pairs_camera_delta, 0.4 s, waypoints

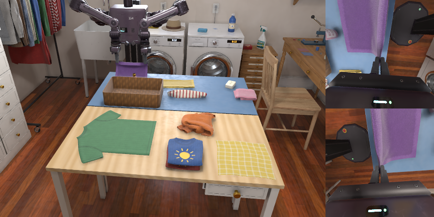R -349 -365 2085, 0 85 52, -9 52 -85, 4. L -132 -354 2068, 0 86 51, 9 -51 86, 4. Base. Camera 870, 0 -86 -51

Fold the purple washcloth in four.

R: position x=+0 y=+16 z=-20 rotation rx=+0.0 ry=-0.1 rz=+0.0 grip=+1 | L: position x=-1 y=+16 z=-19 rotation rx=+0.4 ry=+0.0 rz=-0.5 grip=+1 | base forward=+0 left=+0 turn_left=+0.0
